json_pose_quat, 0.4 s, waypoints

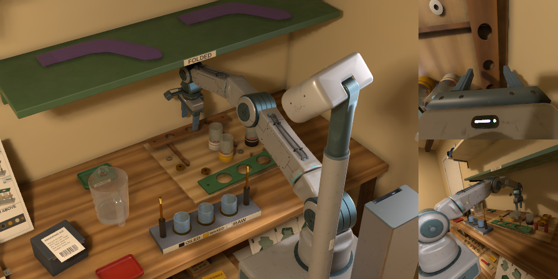R 802 5 73, 14 -1 -99, 99 -2 14, 69. Base. Camera -764 872 1328, 68 -41 -60, -53 -85 -1
{"arm": {"position": [0.802, 0.005, 0.073], "rotation": [0.049, 0.713, 0.698, 0.047], "gripper": 0.069}, "base": [0.000, 0.000, 0.000]}

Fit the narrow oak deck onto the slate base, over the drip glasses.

{"arm": {"position": [0.809, 0.004, 0.028], "rotation": [0.048, 0.706, 0.705, 0.050]}}
